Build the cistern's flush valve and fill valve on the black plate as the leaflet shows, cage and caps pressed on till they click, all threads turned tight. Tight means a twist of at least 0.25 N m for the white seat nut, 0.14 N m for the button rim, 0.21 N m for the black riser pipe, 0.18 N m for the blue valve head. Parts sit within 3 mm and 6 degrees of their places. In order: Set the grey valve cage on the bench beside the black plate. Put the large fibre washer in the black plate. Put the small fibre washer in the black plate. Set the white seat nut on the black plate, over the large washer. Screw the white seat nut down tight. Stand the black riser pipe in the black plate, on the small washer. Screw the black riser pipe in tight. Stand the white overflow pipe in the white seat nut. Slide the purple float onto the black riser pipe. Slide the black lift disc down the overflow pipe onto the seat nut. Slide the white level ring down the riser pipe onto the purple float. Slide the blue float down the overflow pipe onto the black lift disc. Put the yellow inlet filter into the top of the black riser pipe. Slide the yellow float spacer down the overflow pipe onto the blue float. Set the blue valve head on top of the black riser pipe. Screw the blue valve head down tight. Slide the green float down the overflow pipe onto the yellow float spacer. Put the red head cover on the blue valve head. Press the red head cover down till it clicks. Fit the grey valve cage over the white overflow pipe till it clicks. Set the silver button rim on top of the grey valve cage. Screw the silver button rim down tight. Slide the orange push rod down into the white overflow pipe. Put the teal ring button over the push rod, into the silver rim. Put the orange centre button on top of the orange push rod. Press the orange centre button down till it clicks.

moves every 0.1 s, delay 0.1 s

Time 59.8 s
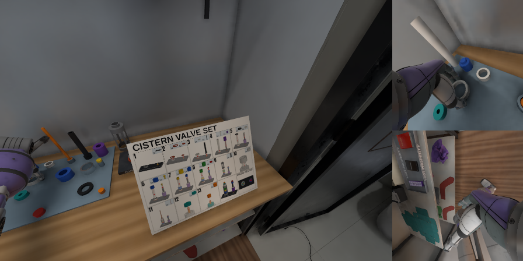C537 R527666239404512525517597515096t515488623i521606624m504606625r487607622e576586167 L326624330500600500600500499049t515486625i524422625m506422625r490460560e393574266 E509537

L500473500t500487498r500499497
L500459500
L502451500
L507445502500503500500r500499499
L514445503500505500500
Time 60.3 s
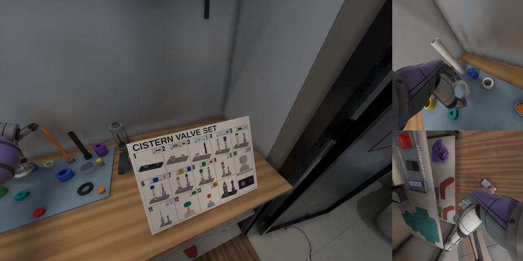C537 R528666239404512525517597515096t515488623i521606624m504606625r487607622e576586167 L327606330500600500600500499049t515486624i524423625m506422625r490459557e390571265 E509537

L525451506500507500500e493490497
L535459508500507500500
L546474511499508500500
L553490513499509499500
L556504514500509499500
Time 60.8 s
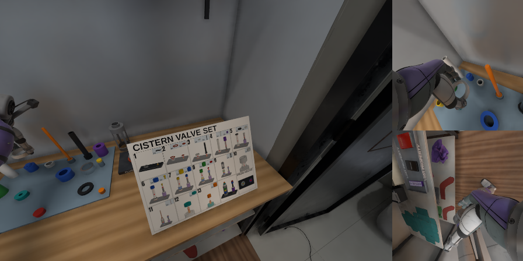C537 R527666239404512525517597515096t515488623i521606624m504606625r487607622e576586167 L344586334499600500599501486049t515486624i524423625m506422625r490458556e388568264 E509537

L556513513500509499500
L555519513500509499500
L554522513500509499500
L554523513500509499500
L553523512500509500500
